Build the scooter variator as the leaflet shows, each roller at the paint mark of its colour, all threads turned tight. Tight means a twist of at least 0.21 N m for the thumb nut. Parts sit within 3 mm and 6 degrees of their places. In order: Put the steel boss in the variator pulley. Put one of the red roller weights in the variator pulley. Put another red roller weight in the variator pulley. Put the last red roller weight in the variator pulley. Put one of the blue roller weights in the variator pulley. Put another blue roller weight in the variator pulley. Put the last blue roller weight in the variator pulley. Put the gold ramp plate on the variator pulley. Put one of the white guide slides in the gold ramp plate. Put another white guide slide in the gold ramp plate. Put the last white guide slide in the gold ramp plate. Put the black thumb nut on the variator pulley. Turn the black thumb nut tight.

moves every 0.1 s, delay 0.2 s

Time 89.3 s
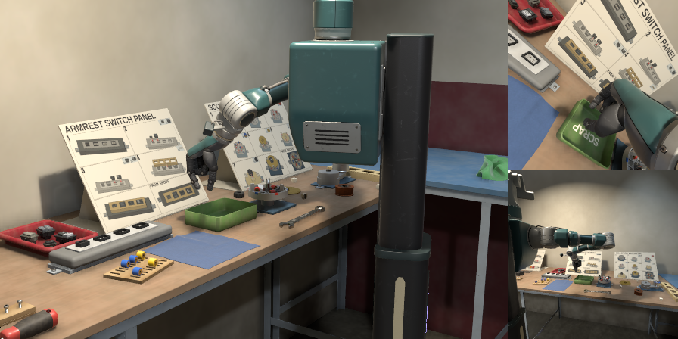C512 R464598670503600506412499548010t515529625i515565626m507543574r490540566l478539559e545530710

R474500440
R475500440499498501500e431510479
R477500440499497501500
R477499440498497501500
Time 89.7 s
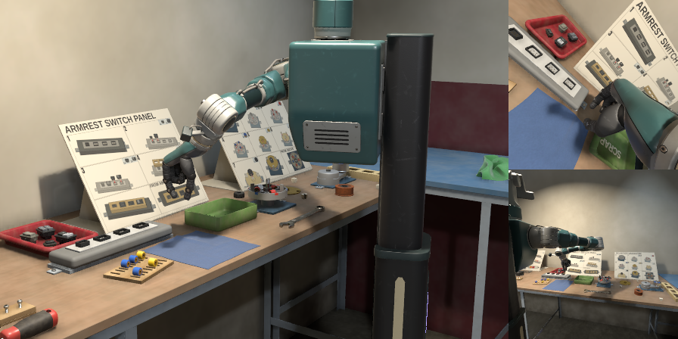C512 R453598645502600505411499545010t515529625i515565626m507543574r490540566l478539559e515535703

R478500439498497500500
R478502439499497501500e448513459
R479506441499497501500e454511457
R483516450499498501500e466514462
